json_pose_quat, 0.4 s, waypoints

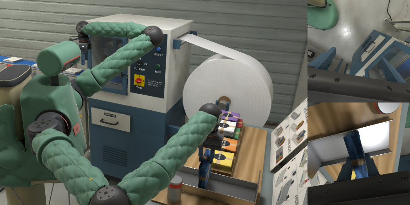R 716 -300 156, 6 14 -99, -92 39 0, 31. L 80 647 283, 0 0 -100, 0 100 0, 110. Base. Camera 452 -1373 837, 4 92 -38, 100 -3 4
{"right": {"position": [0.716, -0.300, 0.156], "rotation": [0.061, -0.553, 0.830, 0.041], "gripper": 0.031}, "left": {"position": [0.080, 0.647, 0.283], "rotation": [0.001, 0.000, -1.000, 0.000], "gripper": 0.110}, "base": [0.000, 0.000, 0.000]}

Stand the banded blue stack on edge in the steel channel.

{"right": {"position": [0.725, -0.291, 0.133], "rotation": [0.015, -0.554, 0.832, 0.009], "gripper": 0.027}, "left": {"rotation": [0.001, 0.000, -1.000, 0.001]}}
